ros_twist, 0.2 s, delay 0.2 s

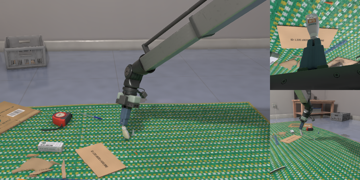R 694 532 144, -30 23 -92, -71 -70 6, 2. Camera -558 672 806, 92 -14 -38, -14 -99 2

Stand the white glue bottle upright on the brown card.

twist: {linear: {x: -0.084, y: 0.177, z: -0.043}, angular: {x: 0.48, y: 0.37, z: 0.12}}
gripper: {position: 0.004}
